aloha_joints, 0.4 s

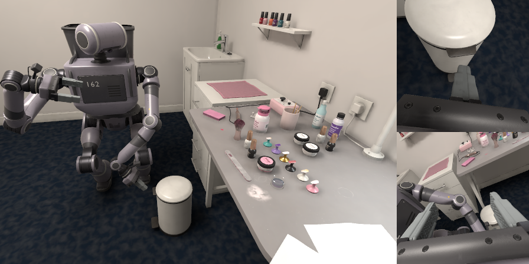R joints 59 24 -20 104 -72 83 -10, 410 -57 905, -9 96 -27, 96 1 -28, 94. L joints 49 0 -111 55 -143 89 151, 408 156 325, 24 63 -74, 94 -35 1, 0. Torso joints 78. Camera 1355 181 1229, -83 24 -50, 26 97 4
[0.864, 0.005, -1.938, 0.964, -2.496, 1.552, 2.631, 0.00, 1.027, 0.417, -0.351, 1.811, -1.255, 1.447, -0.166, 1.00, 0.078]

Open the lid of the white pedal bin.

[0.772, -0.053, -1.945, 0.657, -2.506, 1.359, 2.558, 0.00, 1.027, 0.417, -0.351, 1.811, -1.255, 1.447, -0.167, 1.00, 0.078]
